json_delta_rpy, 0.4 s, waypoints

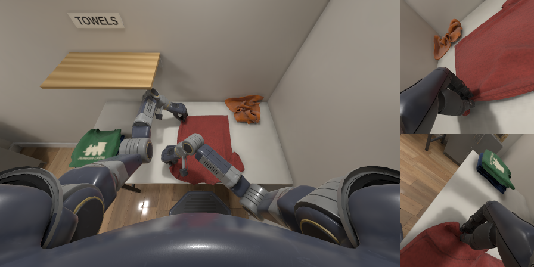R 313 144 24, 0 1 -100, 6 100 1, 0, tips 15 38 125, 22 50 126, 4 50 127, -13 47 122, -28 49 110. L 588 110 20, 1 -9 -100, -14 99 -9, 0, tips 15 -38 125, 20 -53 126, 4 -50 127, -13 -46 122, -28 -49 110. Base. Head 0 60. Camera 101 1 695, 50 0 -87, 0 -100 0

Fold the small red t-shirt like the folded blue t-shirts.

{"right": {"position": {"x": 0.0, "y": -15.0, "z": 30.0}, "rotation": {"roll": -0.7, "pitch": 0.1, "yaw": -0.5}, "thumb": {"thumb_x": 3.6, "thumb_y": 30.7, "thumb_z": -13.2}, "index": {"index_x": -3.0, "index_y": -16.2, "index_z": -6.4}, "middle": {"middle_x": 0.0, "middle_y": -8.6, "middle_z": -5.0}, "ring": {"ring_x": 0.0, "ring_y": 0.8, "ring_z": -0.8}, "little": {"little_x": 0.1, "little_y": 0.0, "little_z": 0.0}}, "left": {"position": {"x": 0.0, "y": -10.0, "z": 20.0}, "rotation": {"roll": -4.2, "pitch": -0.9, "yaw": 0.1}, "thumb": {"thumb_x": 3.5, "thumb_y": -30.9, "thumb_z": -13.9}, "index": {"index_x": -0.2, "index_y": 16.2, "index_z": -7.0}, "middle": {"middle_x": 0.9, "middle_y": 10.8, "middle_z": -5.4}, "ring": {"ring_x": 0.0, "ring_y": 0.1, "ring_z": 0.0}, "little": {"little_x": 0.1, "little_y": 0.0, "little_z": 0.0}}, "base": {"forward": -0.3, "left": 0.1, "turn_left": 0.0}, "head": {"pan": -0.1, "tilt": -0.1}}
